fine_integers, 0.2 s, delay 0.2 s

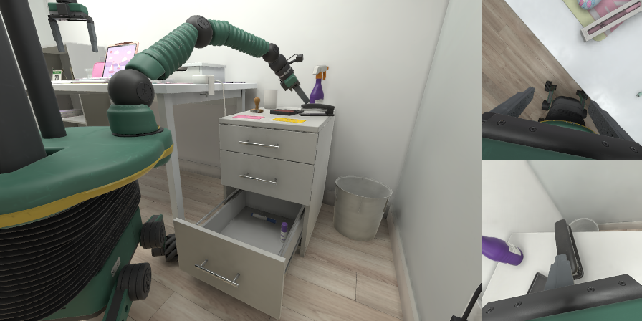R 404 -825 668, 7 -69 -72, -95 18 -27, 0. L 437 105 871, 0 0 -100, 0 -100 0, 110. Base. Camera -564 -407 747, 93 -11 -34, -12 -99 0
40417,-82526,66828,15544,-20961,9034,0,43694,10465,87051,31390,6,8,11000,0,0,0

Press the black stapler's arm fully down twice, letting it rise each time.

40395,-82145,62756,15650,-21103,8728,0,43816,10363,86975,31413,0,-22,11000,-7,-17,0
